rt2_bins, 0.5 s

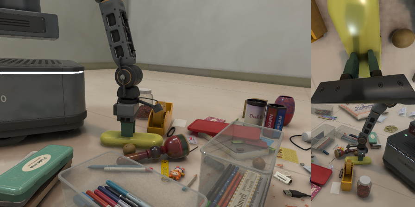R 362 -323 46, 0 0 -100, -55 -83 0, 24. Camera 130 -930 311, 47 85 -25, 88 -47 5

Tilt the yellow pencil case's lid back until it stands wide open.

0 119 132 130 128 127 121 190
